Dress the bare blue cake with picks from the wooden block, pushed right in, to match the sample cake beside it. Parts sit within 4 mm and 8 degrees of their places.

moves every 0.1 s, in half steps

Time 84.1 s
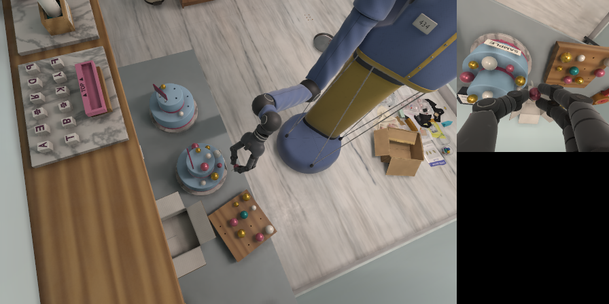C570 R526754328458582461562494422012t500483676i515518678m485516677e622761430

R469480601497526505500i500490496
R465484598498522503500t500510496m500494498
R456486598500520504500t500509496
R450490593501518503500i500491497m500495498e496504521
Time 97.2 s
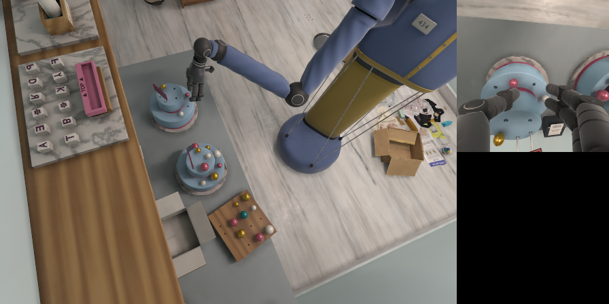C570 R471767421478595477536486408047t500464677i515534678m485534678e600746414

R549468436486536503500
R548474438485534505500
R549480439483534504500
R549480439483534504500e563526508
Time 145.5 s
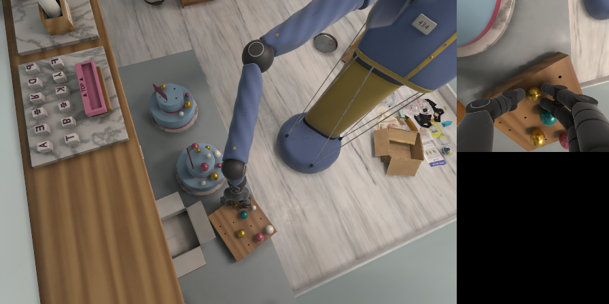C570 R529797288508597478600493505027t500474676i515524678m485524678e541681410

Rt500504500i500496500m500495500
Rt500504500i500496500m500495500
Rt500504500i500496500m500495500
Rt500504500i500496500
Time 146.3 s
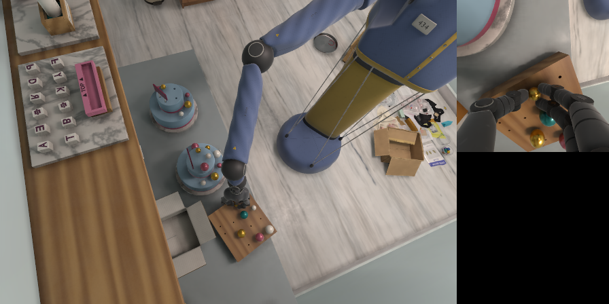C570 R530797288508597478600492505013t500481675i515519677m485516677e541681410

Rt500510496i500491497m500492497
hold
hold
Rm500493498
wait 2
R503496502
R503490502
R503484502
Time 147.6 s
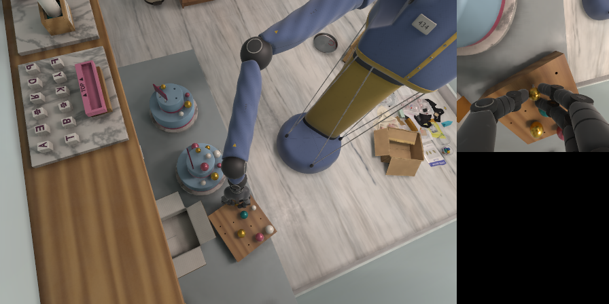C570 R530791288509597478600492505012t500482675i515518677m485515677e539678412

R503444499
R503446499
R504466500
hold
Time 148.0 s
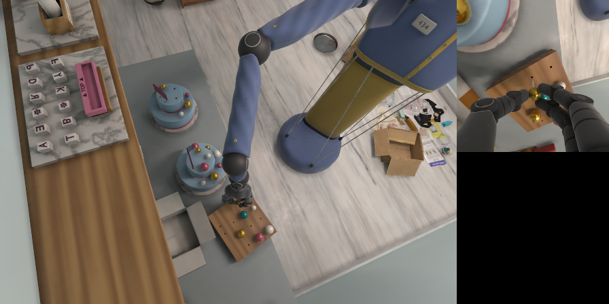C570 R530781288508597477600492505012t500482675i515518677m485515677e536674413

hold
hold
R501484514
R502472532
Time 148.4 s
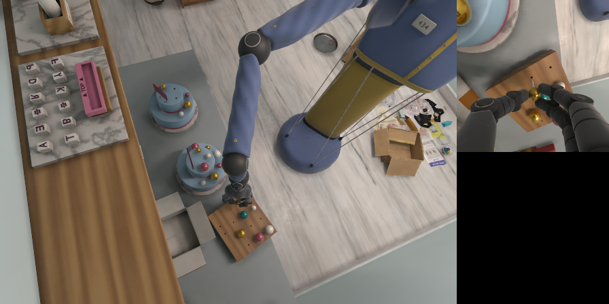C570 R530780289509597478600492505012t500482675i515518677m485515677e536674414

R499464551t500510496i500490497
R500462568500498500500t500509497i500491497
R495458584t500510496i500490497
R492456594498496499500t500512495i500489496m500491496
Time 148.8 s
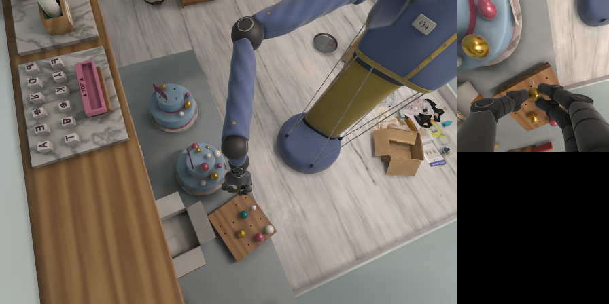C570 R528773303508597477600493505012t500482675i515518677m485515677e529671429

R488460600498496499500t500514494i500487495m500490496
R486466604500496500500t500515494m500489496e472476600
R483470604500496500500i500486495
R478474604500496500500t500515494
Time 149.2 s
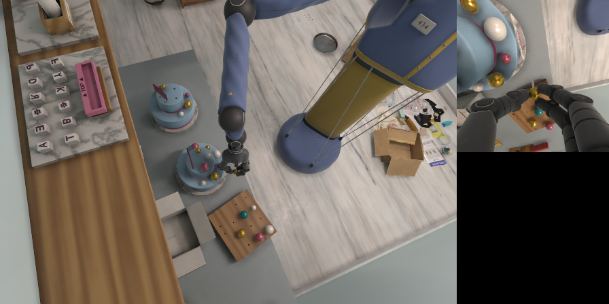C570 R525765324508597476599494508011t500482675i515518677m485514677e522666452

R475480606
R471484604501496498500
R468488602500496500500
R465492603500496500500t500513495i500488496m500492497
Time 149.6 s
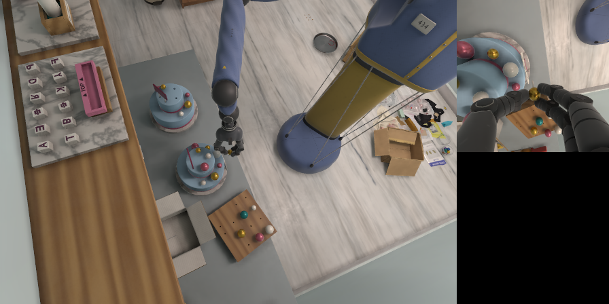C570 R519763343508597476599494510011t500482675i515518677m485514677e520662473

R465494603t500510497i500491497m500494498
R463492602500496500500
R462490601
R462486601t500510496e507466580
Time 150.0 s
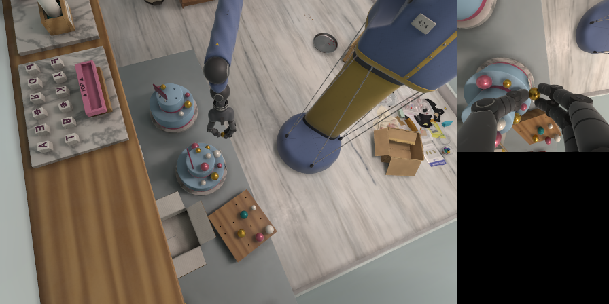C570 R509762367508597476599495513012t500482676i515518677m485514677e520658493

R460482600501498498500e509464576
R458480599
R455482599500498500500
R455480597502498501500
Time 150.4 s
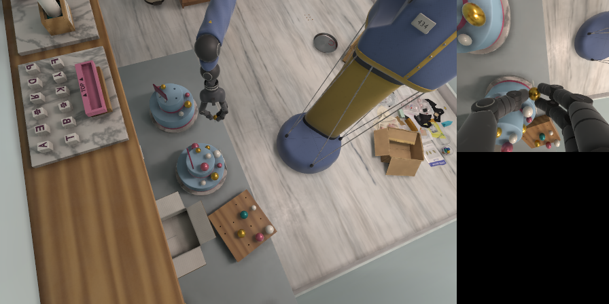C570 R499759388509597476599494514012t500482676i515518677m485514677e523651510

R453478596
R451480595500498500500t500511495i500490496
R447484594500498500500t500510496m500494498
R443486592
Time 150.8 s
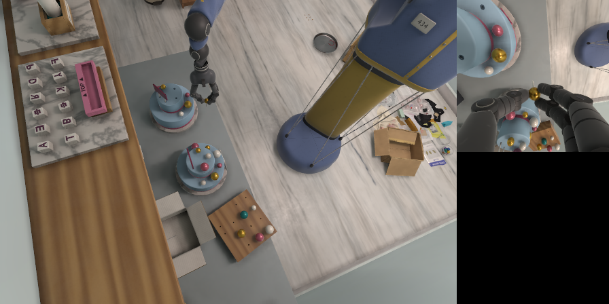C570 R488755408509597476599494515012t500482676i515518677m485514677e527645523

R439490587503498499500
R436494585
R432500580t500511495
R427502580t500510496
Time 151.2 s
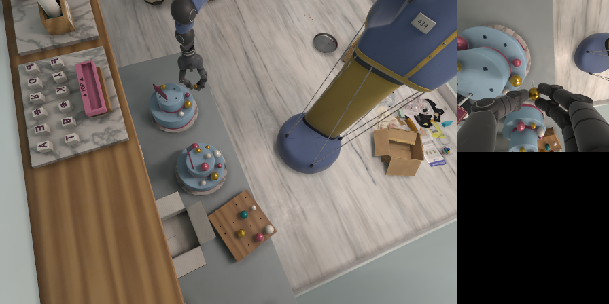C570 R475755424510597477598493516012t500482676i515518677m485514677e529642530

R423506575t500511495
R420512568503500499500t500510496
R419520559t500512495i500489496m500493497e482516456
R417524548t500511496
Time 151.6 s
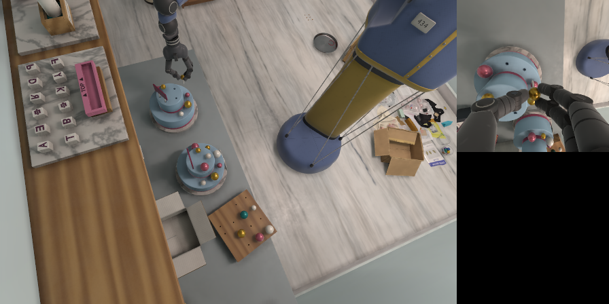C570 R456758441512597478598492516011t500482675i515518677m485514677e528643526

R422526532t500513495i500488495m500492497
R435528514t500515494i500486495m500491497
R451526500i500486494m500490496
R467520496t500515493
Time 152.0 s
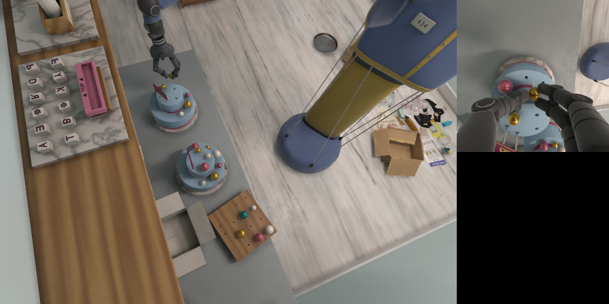C570 R441764445512597478598492516011t500482675i515518677m485514677e524648514

R486510496
Rt500513494i500488495m500492497
Rt500509496i500490496m500494498
hold
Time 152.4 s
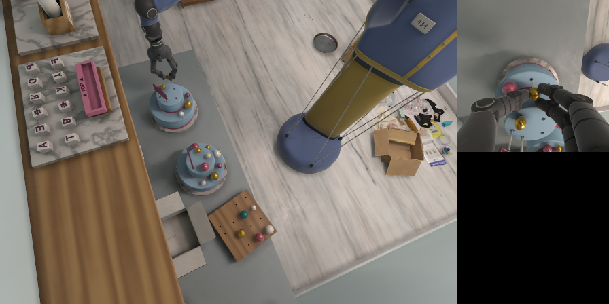C570 R438766444511597478598492516011t500482675i515518677m485514677e523650511

hold
Rm500495498
hold
R504496498
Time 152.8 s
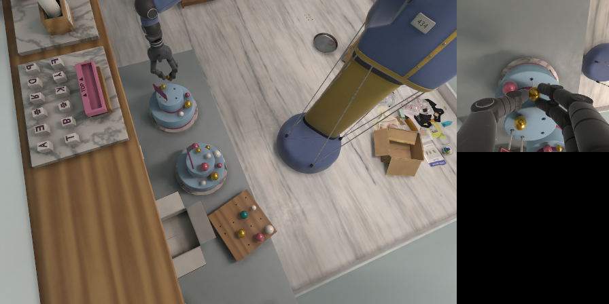C570 R438766444511597478598493516012t500482675i515518677m485514677e523650511

hold
hold
hold
R504510493t500513494i500488495m500492497
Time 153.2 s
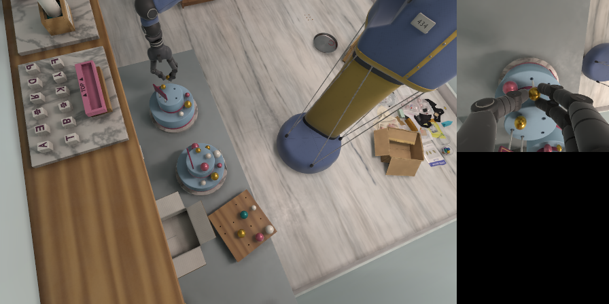C570 R438766444511597478598493516012t500482675i515518677m485514677e523650511

R506522487t500514494i500487495
R505522489m500491497
R504516498t500514494
R503512502
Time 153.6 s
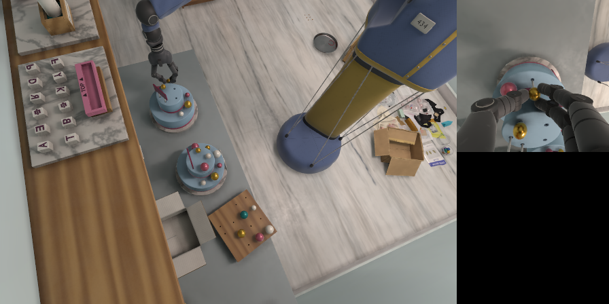C570 R438771442511597479598492516011t500482675i515518677m485514677e523652508

R506510501
R504510500
R504514500
R504522500
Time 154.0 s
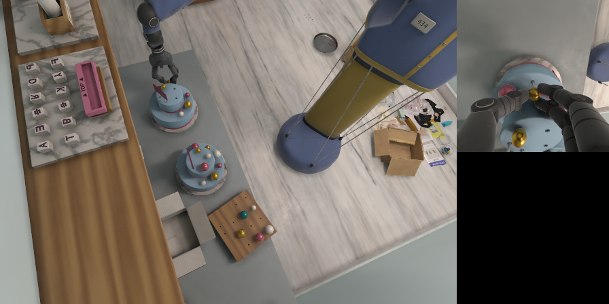C570 R438774442511597478598493516011t500482675i515518677m485514677e523653508

R503530502t500517493i500484494m500489496
R503538502t500520492i500482493m500487495
R504540500t500521491i500481492m500486494
R504538500t500520491
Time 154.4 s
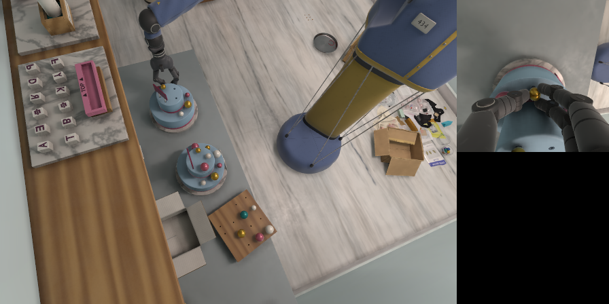C570 R438782442511597478598492516010t500484675i515518677m485514677e523657505

R504530500t500518492i500482493m500487495
R506518501500500500500t500517492m500488495
R506512501t500518492i500485495m500486494
R506504501t500519491i500484495
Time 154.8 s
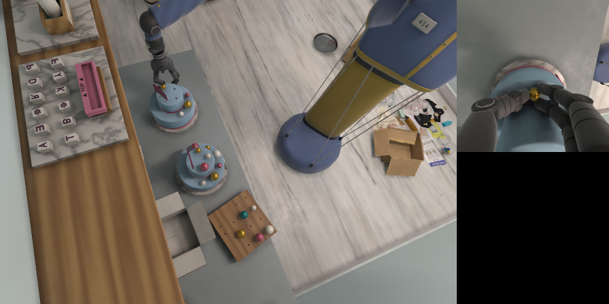C570 R438783442511597478598492516009t500483675i515517676m485513677e522658503

R506496501t500520490i500483494m500485493
R506494501
hold
R506494501m500486494
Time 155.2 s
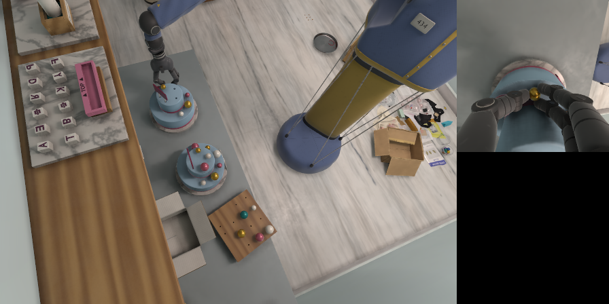C570 R438783442511597478598492516009t500483675i515517677m485513676e523658504

hold
Rt500516493i500487495m500489495
R504496500t500505498i500496499m500496499
R504498500t500499500i500501500m500501500
Rt500498500i500502500m500502500
R504496500t500497500i500503500m500503500
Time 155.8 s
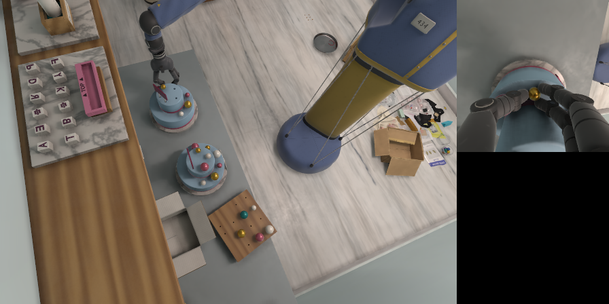C570 R438783442511597478598492516014t500481675i515519677m485515677e523658504

R504482505i500503500m500503500
R505462508t500498500m500503500
R512450515500502500500i500500499
R524446522t500498500i500501500m500505500
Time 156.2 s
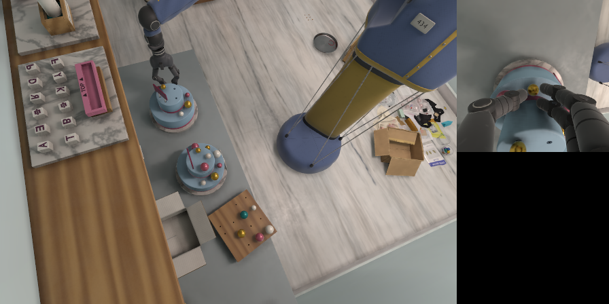C570 R439777443511597478598492516019t500478675i515522677m485518677e523654509

R543438522500504500500t500498501i500502501m500505501
R560428513499508502500t500497501m500505501
R574424501499510502500
R582424485497510501500
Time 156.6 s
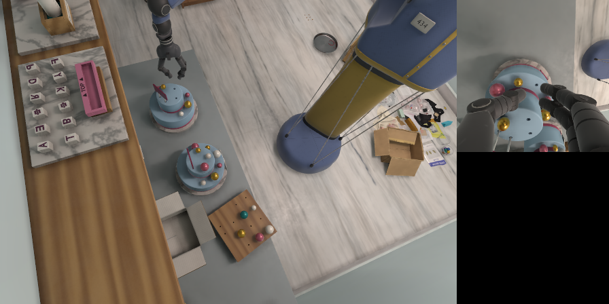C570 R447765447509597478599494511025t500476676i515523678m485523677e528645527

R583434464498510499500
R583448450498510499500i500501500
R581466433498510499500
R579478422498510499500
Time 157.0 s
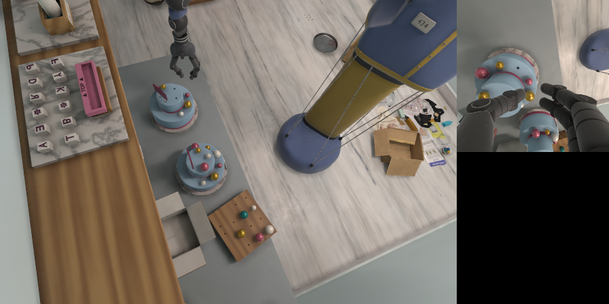C570 R466752437505597477600495503026t500475676i515524678m485524678e532639536

R577488413498510499500
R572496410498510499500
R568502408497512501500e483514466
R566508404497512501500
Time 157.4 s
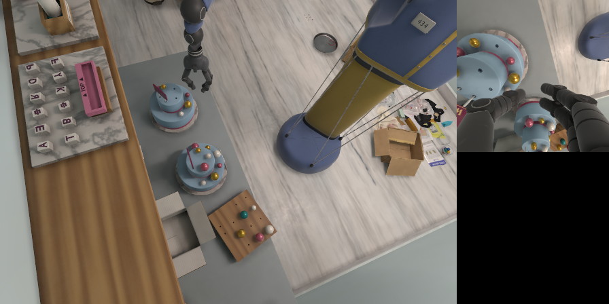C570 R481752418503597476600495495026t500475676i515524678m485524678e530641532

R563510405499512502500
R562514402500510500500
R560516406498510499500
R560518406498512499500
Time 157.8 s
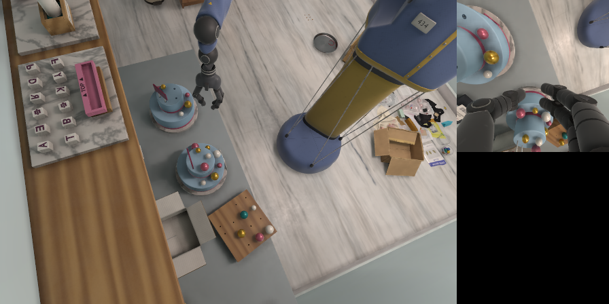C570 R493755400501597475599496488026t500475676i515524678m485524678e526647520

R559518407500512500500
R563518405500512500500e481534425
R563520405499510502500
R562520407499510502500
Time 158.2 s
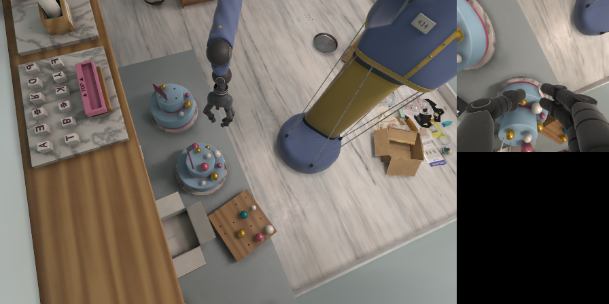C570 R507760378499597475597496478026t500475676i515524678m485524678e522654505

R564526410500510500500
R563530412500510500500
R563532409500510500500
R558530409498510499500
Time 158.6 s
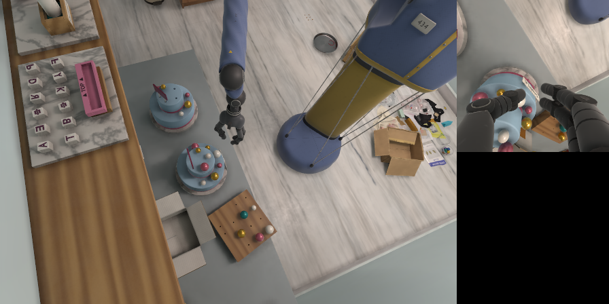C570 R520767359497597475596495471026t500475676i515524678m485524678e521664487

R556526405498510499500e502536405
R552524403500510500500e505534400
R549522401500510500500e509534398
R550522399500508500500e514536396
